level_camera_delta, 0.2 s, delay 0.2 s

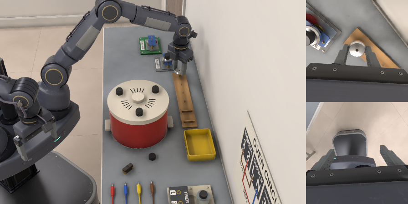R -363 981 865, 0 100 0, -63 0 -78, 110. L 115 1118 1427, -1 100 0, 67 0 -74, 41. Base. Camera 1164, 0 68 74, 100 0 0

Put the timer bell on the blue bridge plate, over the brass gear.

R500500500500500500500 L474451552500500500495
